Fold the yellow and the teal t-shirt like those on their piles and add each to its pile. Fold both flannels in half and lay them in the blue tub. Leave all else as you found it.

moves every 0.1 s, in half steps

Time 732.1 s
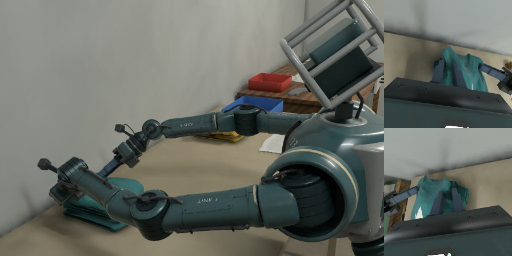C518 R425658599426563477509544589020e540613605 L407658565472563573564456563020e477625473

R510496505 L502496489
R521488512502498499500e519478525 L504488475500502500500
R528480520504498499500e526474531 L503482465498502501500
R530476519504496499500e527478531 L502474463496502501500e489486457
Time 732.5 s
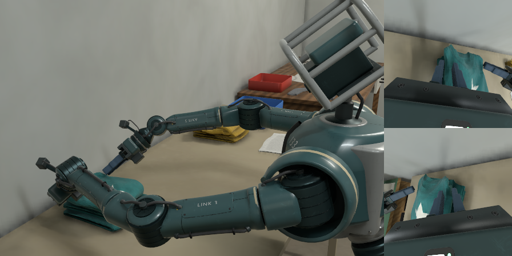C518 R430654602426563477509542590020e544610610 L407655559472563572565457563020e476625467

R532472521503496497500 L502470463496504501500
R531464521503494497500 L504464463496506501500
R532464521502496495500 L504464463496504499500
R532466519500500494500 L504464463495500498500
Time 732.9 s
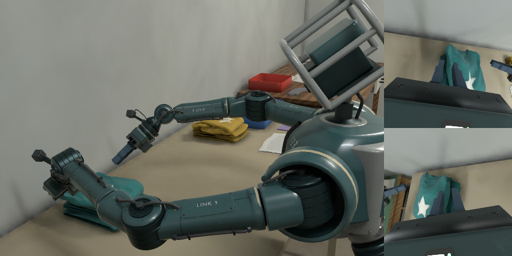C518 R437647606429566476507540591020e550605616 L408647551474565571566459563020e474622459

R534468518499502492500 L507468464494500496500
R531468517499502492500 L507470464494500496500
R529472516500500494500 L506472468494498496500
R527478512500500494500 L507476470494498496500
